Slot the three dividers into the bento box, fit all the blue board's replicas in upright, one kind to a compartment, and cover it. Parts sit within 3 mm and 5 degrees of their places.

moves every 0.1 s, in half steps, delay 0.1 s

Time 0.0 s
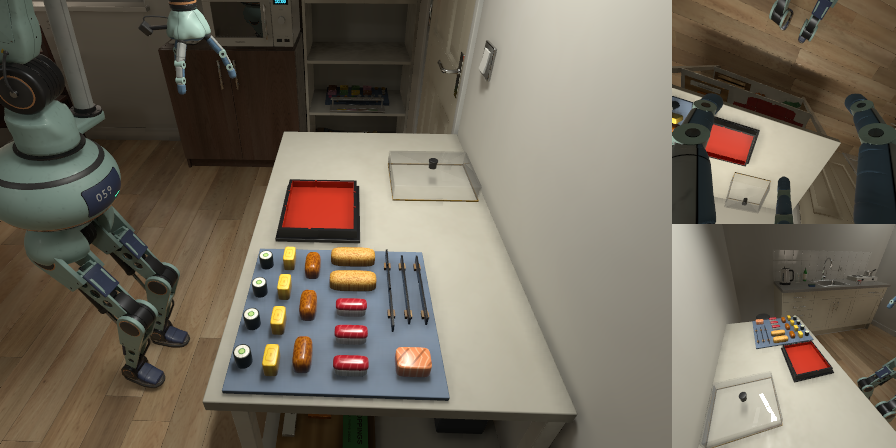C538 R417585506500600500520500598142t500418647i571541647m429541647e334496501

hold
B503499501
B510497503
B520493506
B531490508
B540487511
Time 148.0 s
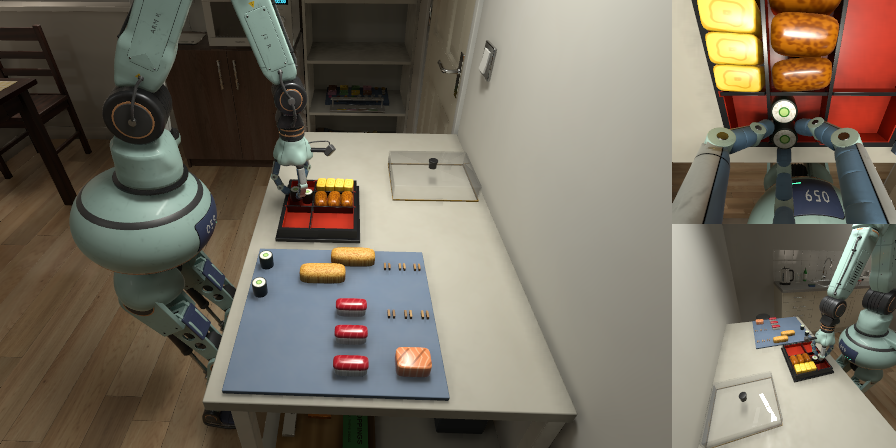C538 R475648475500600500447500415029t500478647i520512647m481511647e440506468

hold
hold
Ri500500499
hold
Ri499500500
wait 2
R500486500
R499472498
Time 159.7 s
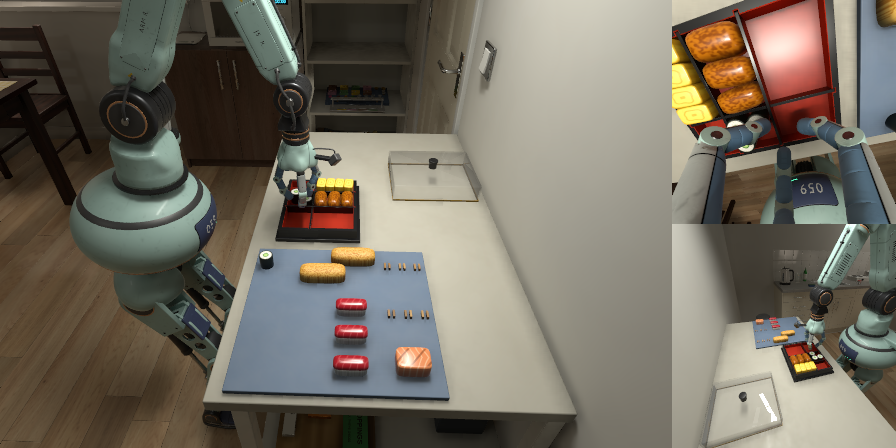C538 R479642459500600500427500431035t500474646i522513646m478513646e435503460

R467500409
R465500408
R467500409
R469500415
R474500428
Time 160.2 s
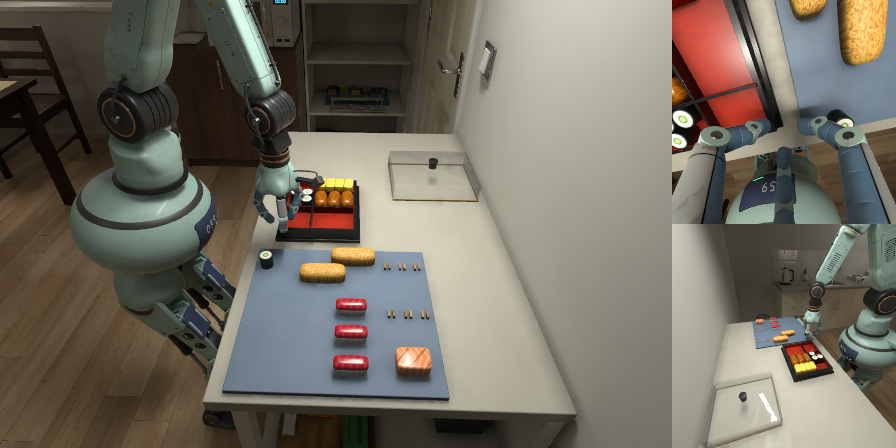C538 R469642433501600501427501431035t500474646i522513646m478513646e432503452

R479502437
R482504449
R485506461
R491508475
R494508487
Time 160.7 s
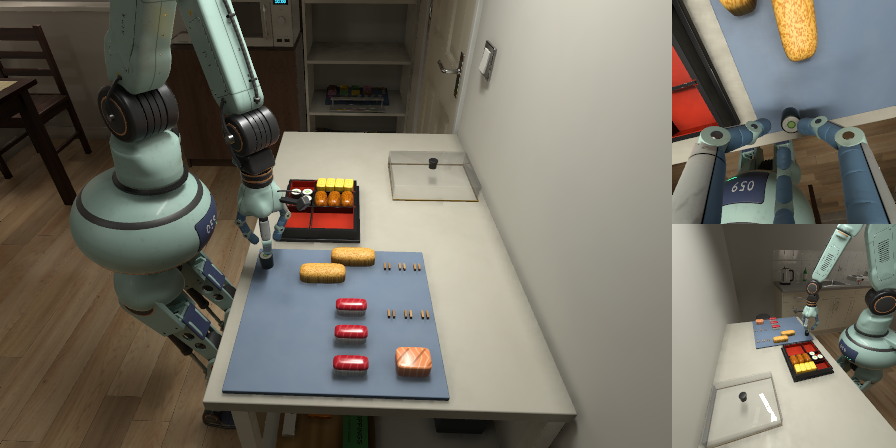C538 R463642417500600500427500431035t500474646i522513646m478513646e432504445

R498504494
hold
hold
hold
hold
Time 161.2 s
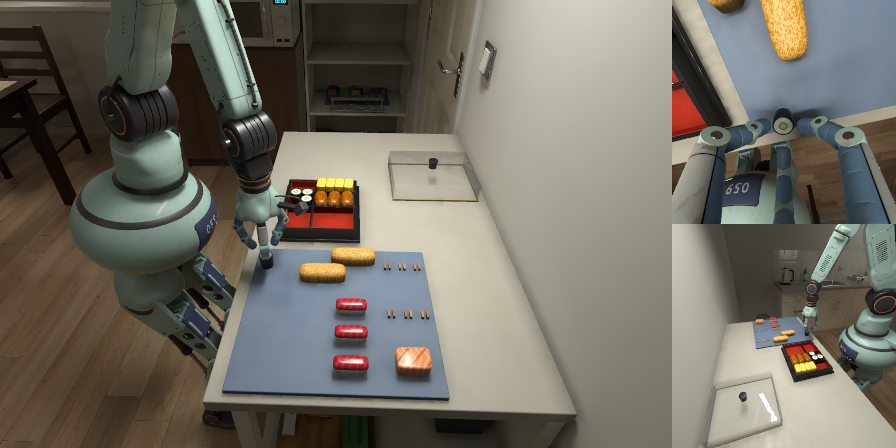C538 R463643415500600500427500431035t500474646i522513646m478513646e432504443

R501510502
R501518502
R501522502501502502500
R501524502
R501522502
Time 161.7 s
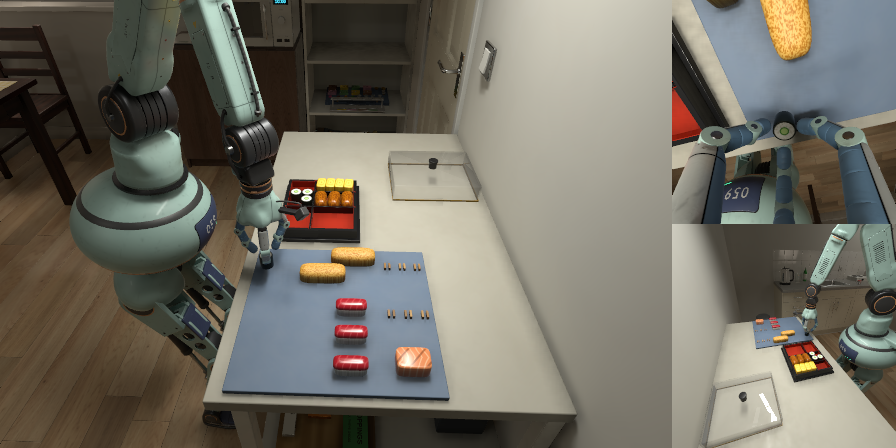C538 R463647415499600500427499432035t500474646i522513646m478513646e435506442

R500516500
R500508500
hold
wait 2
Rt500504500i497498500m503498500
hold
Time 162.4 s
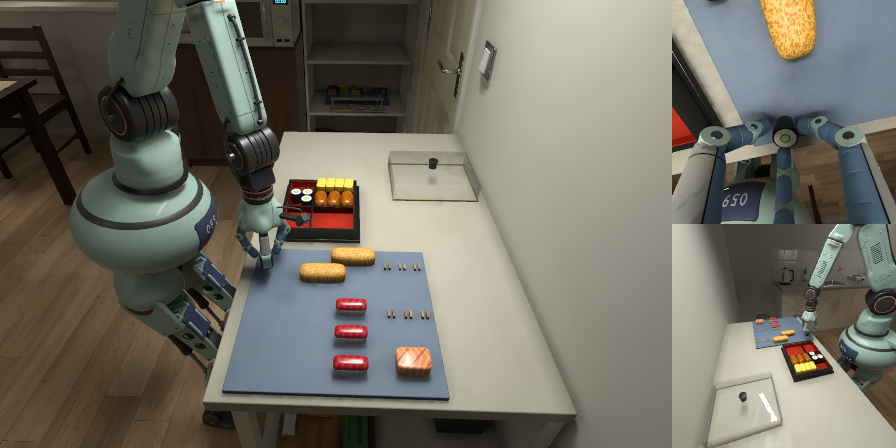C538 R463650416499600500427499432035t500474646i522513646m478513646e438508440

Rt500504500i496498500m503498500
Ri498499499
Rt500505498i494496497m506496497
Rt500508496i490494495m510494495
Rt500506497i493496497m508496496
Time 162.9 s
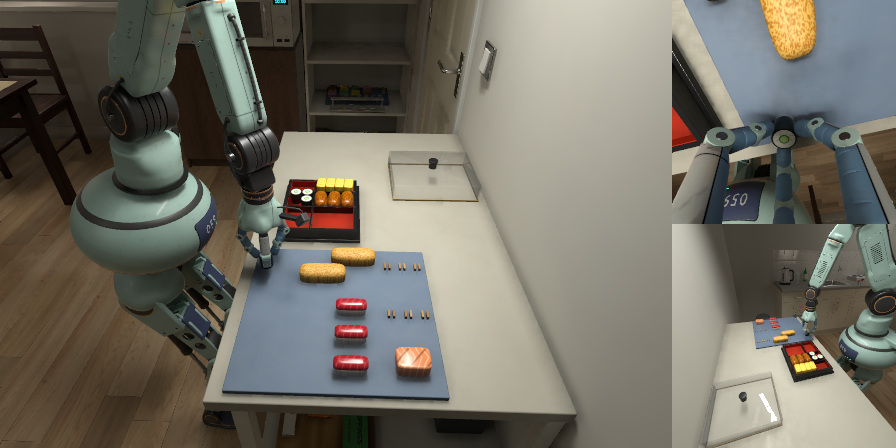C538 R463650416499600500427499432026t500479646i518510645m482510646e438508440

Rt500505498m507496497
hold
Rm506496498
hold
R502494499
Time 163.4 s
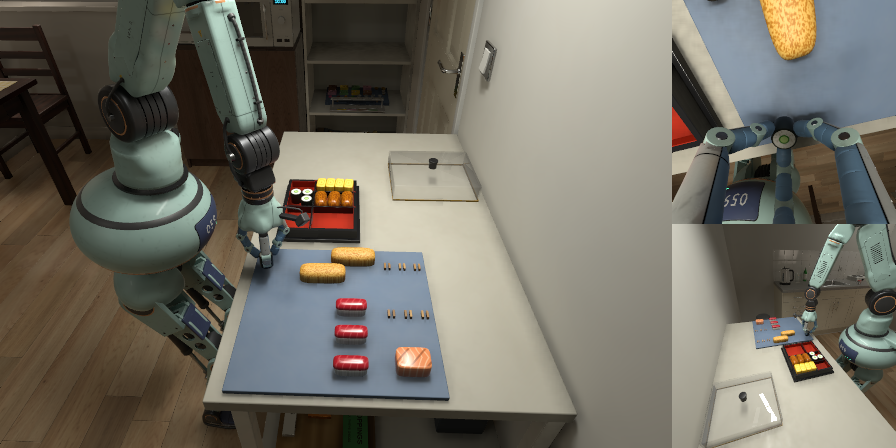C538 R463650416499600500427499432025t500480646i518510645m482510646e438508440

R502480501
R510474508
R523480517
R538484527
R551484536
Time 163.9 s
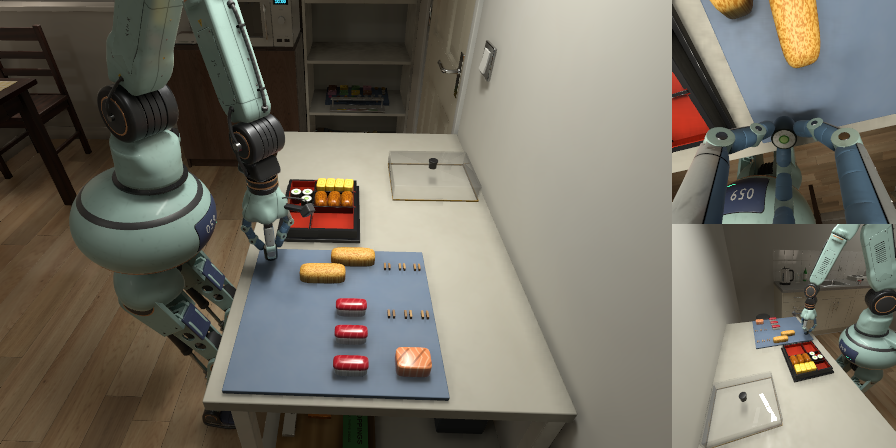C538 R466646418500600500427499432025t500480646i518510645m482510646e435506443

R554480546
R543478553
R527476563
R507480579
R496486592
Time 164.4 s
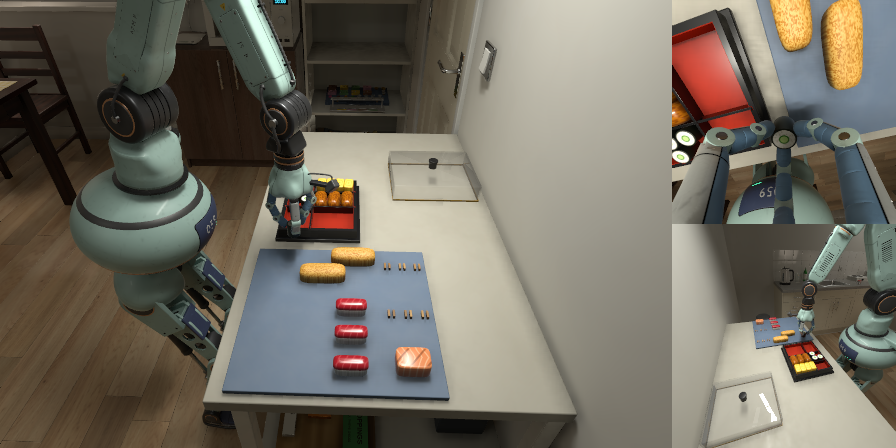C538 R477640433499600499427499432025t500480646i518510645m482510646e435504451

R493494595i493496497m508496496
R491500596t500507498i492495497m509495496
R493502589t500508497i490495496m510495495
R494500576
R494500562i490494495m510494495
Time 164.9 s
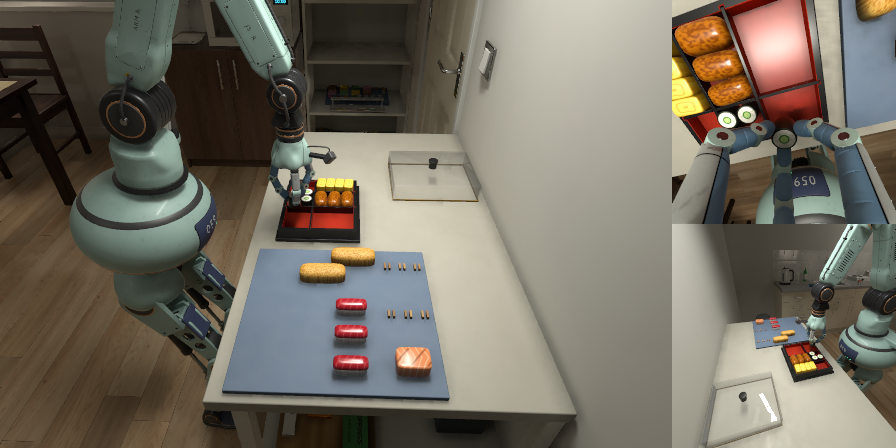C538 R476639457500600499427499432025t500480646i518510645m483510645e431501460

R495504549
R497508534
R499508519
R500504506
hold
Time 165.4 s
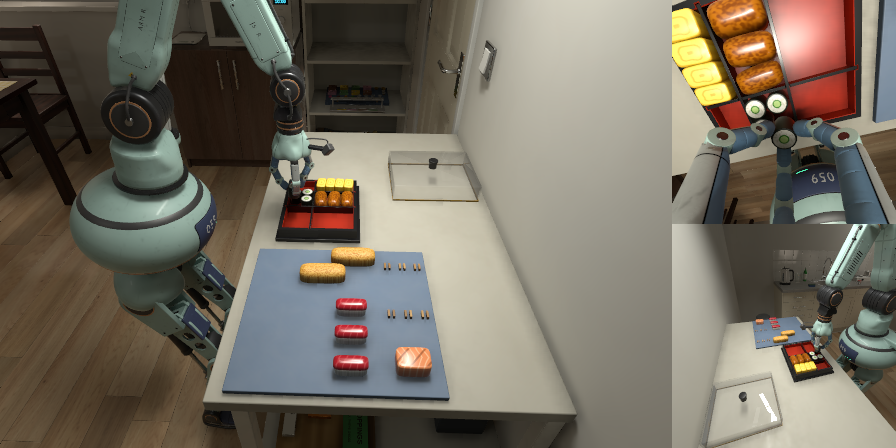C538 R475640467499600500427499432025t500480646i518510645m483510645e432502464

hold
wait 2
R500504500
R500508500
R501512502
R501516502
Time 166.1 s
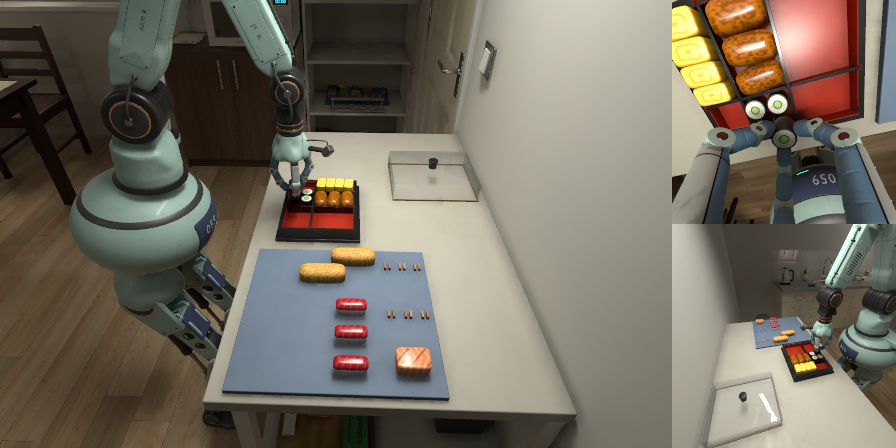C538 R475641468499600500427500432025t500480646i518510645m483510645e433502464

R500516500
R500514500
R498510501
R498508501
R500508500i490495496
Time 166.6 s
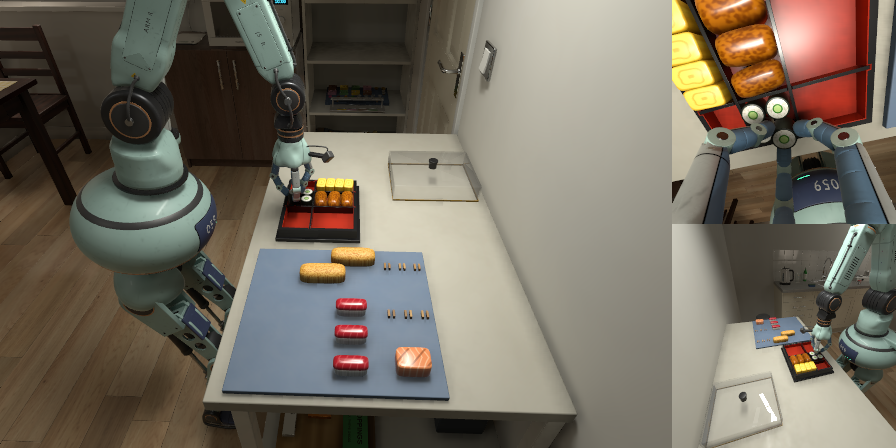C538 R474645468499600500427500432025t500480646i518510645m483510645e437504465

R500506500
R500504500
hold
R499502498
hold
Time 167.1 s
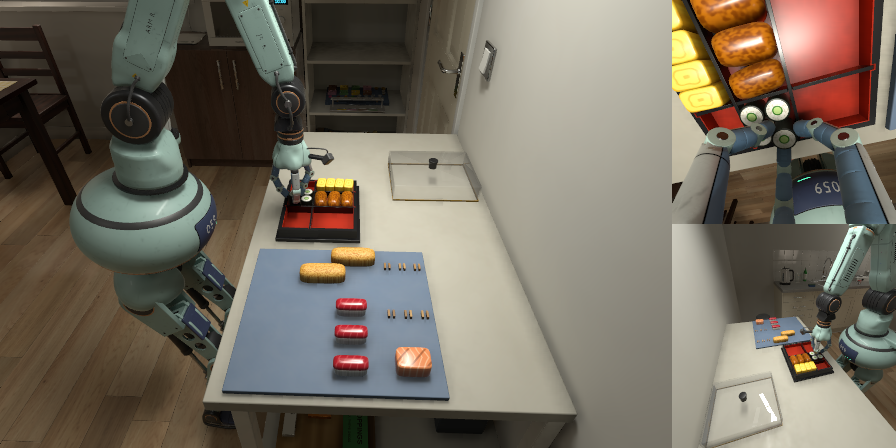C538 R474646468499600500427500432025t500480646i518510646m483510645e438505465

R500500500
Rt500506497i491496496m508495496
Rt500504498i495498498m504497498
Rt500501499i498499499m502499499
Rt500499500i501500500m499501500
Rt500497500i503501500m498502500
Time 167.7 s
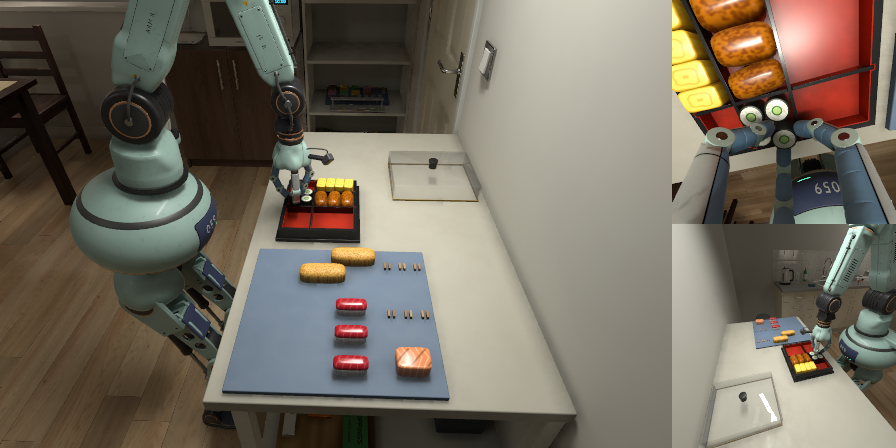C538 R474646468499600500427500432026t500479646i518511646m482510646e438505465

hold
hold
Rt500498500i501501500m499500500
Rt500498501i501501501m498501501
Ri501501501
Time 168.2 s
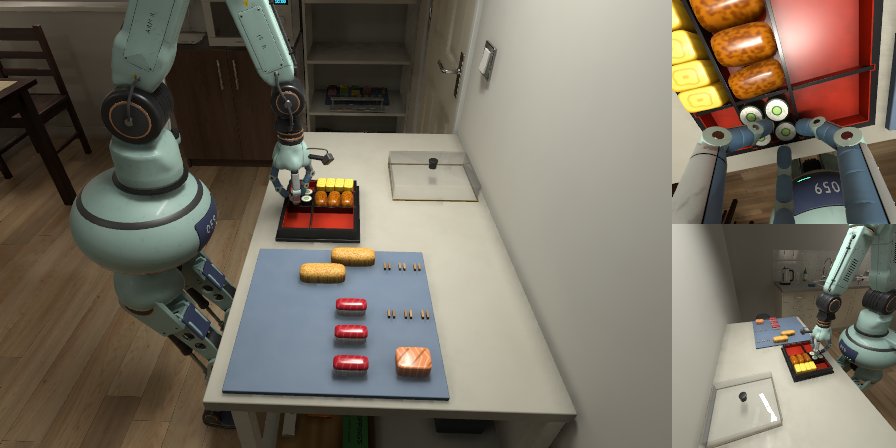C538 R474646468499600500427500432031t500476646i521512646m480512646e438505465

hold
Rt500499500
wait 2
R500492500
R500484500
R500486500m499500500
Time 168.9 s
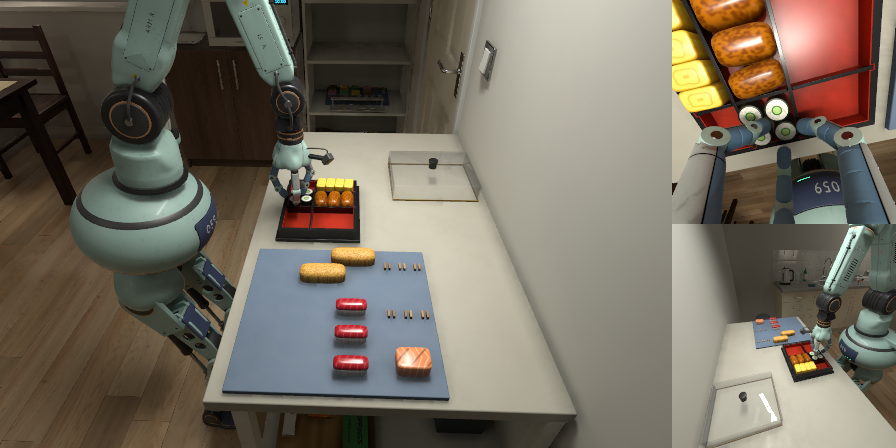C538 R474646468499600500427500432035t500474646i522513647m478513646e437504465

hold
Ri501500500
hold
Rt500495500i505503500m496503500
R501494496t500487500i512507500m488507500
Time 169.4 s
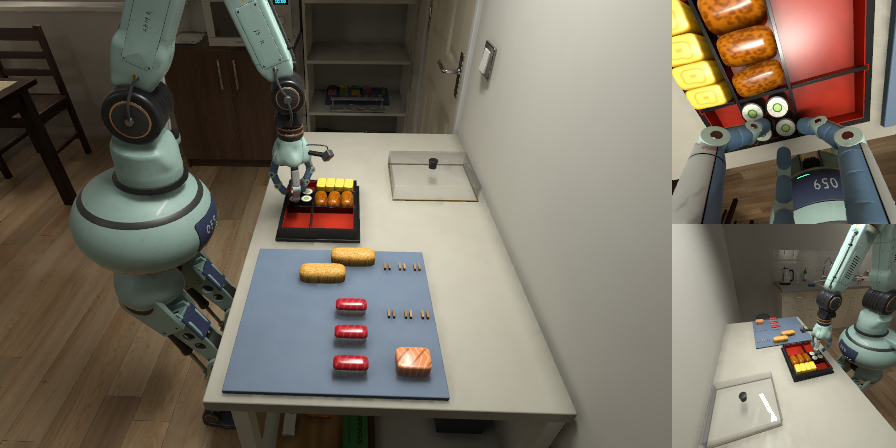C538 R474644468499600500427500432036t500474646i523513647m477513647e436503464

R504486491
R511488478499498498500
R519496464499496498500t500497500i503502500m497502500
R528500445500492500500
R537500430501490502500
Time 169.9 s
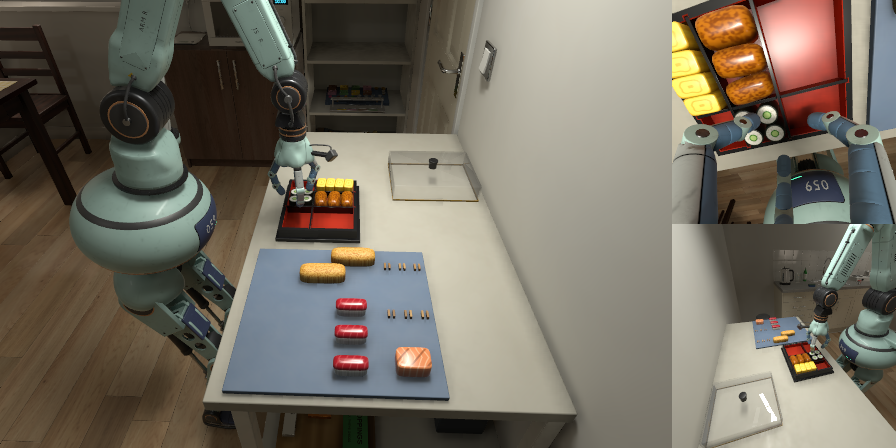C538 R478642461500600500428500430062t500461646i534519647m466519647e435503463

R542500418500488500500
R547502406499484498500
R550500401498482501500
R550500401498480501500
R550500401498478499500
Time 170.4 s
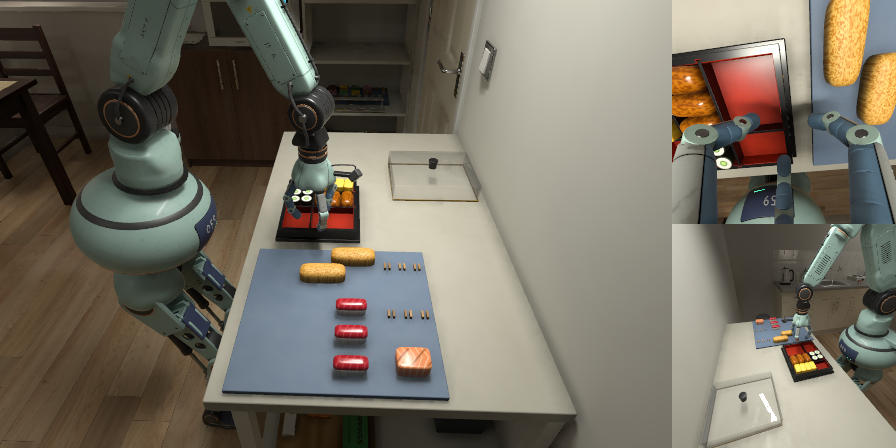C538 R488642440500600501437500422062t500461646i534519647m466520647e442507453

R552500401499478498500
R552500401500476500500
R551502399498476501500
R550502401498476499500
R552500401498476499500
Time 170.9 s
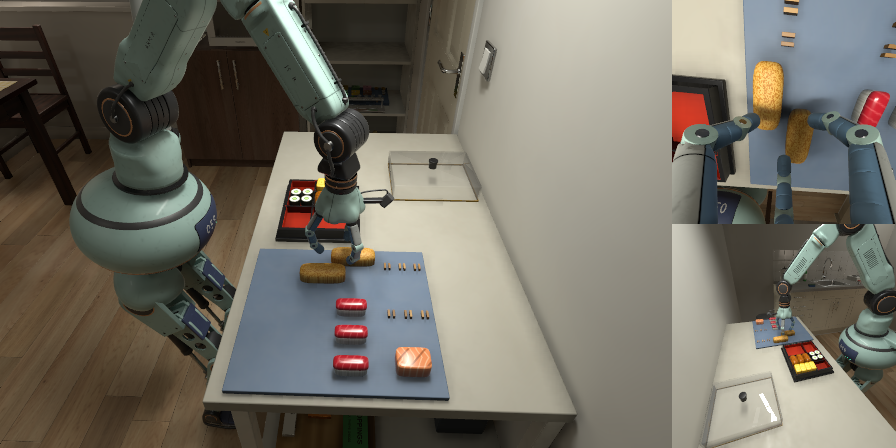C538 R504642410499600501457500410062t500461646i534519647m466520647e450516440

R551500399499476498500
R549500400500478500500
R551500399498478501500
R552502401498480499500
R552502401499480498500
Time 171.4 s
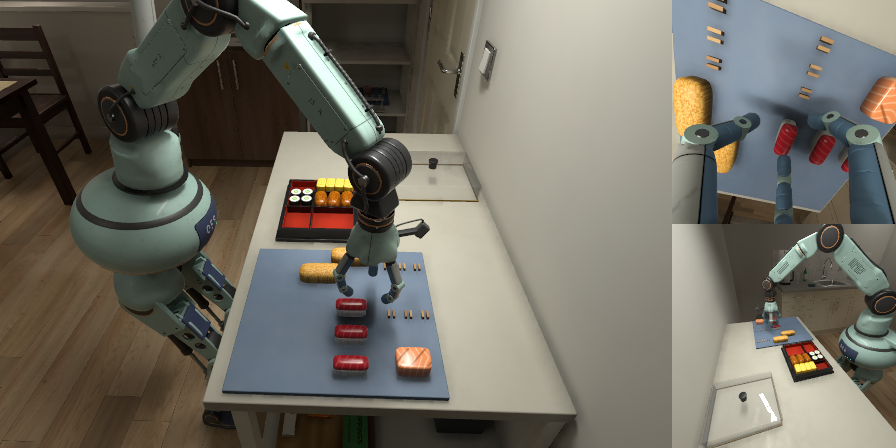C538 R517642382499600500478500402062t500461646i534519647m466520647e458529426

R550500401499482498500
R546500409498484499500
R543500420498488499500
R536500434499492498500
R529504447499494498500
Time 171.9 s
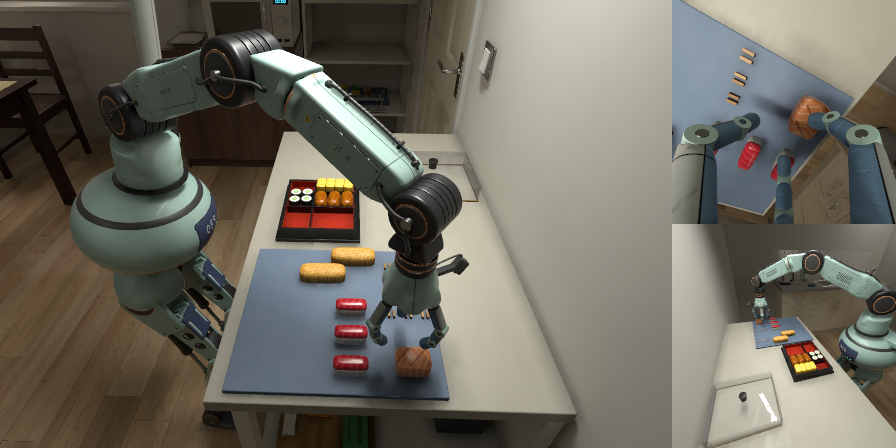C538 R529642358499600501492501400062t500461646i534519647m466520647e465551412

R521508461498496499500
R512512476498498499500
R507508488
hold
hold
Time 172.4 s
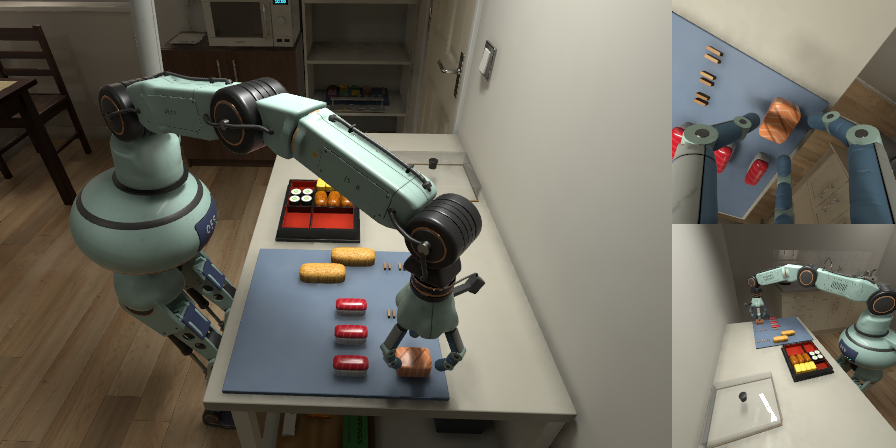C538 R533644351500600500495500400062t500461646i534519647m466520647e467568406

hold
hold
R498508501500498500500
R496518501
R496524501
R498524501
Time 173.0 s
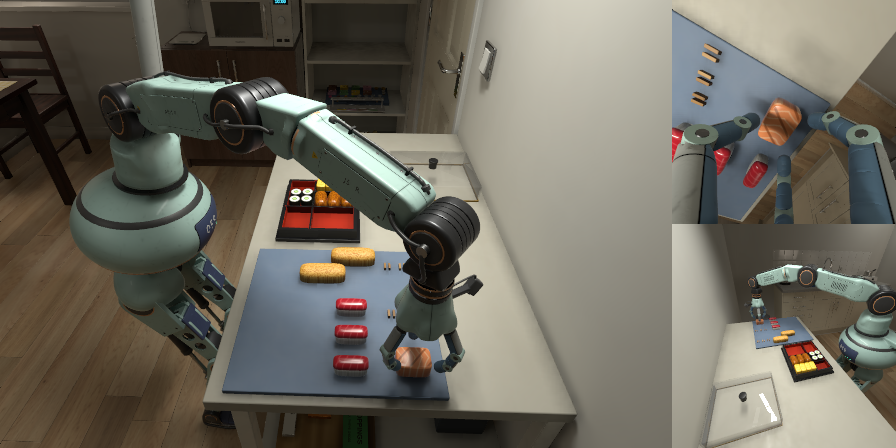C538 R533646351500600500496500400062t500461646i534519647m466520647e467567406

R500522500
R500516500
R500508500
hold
hold
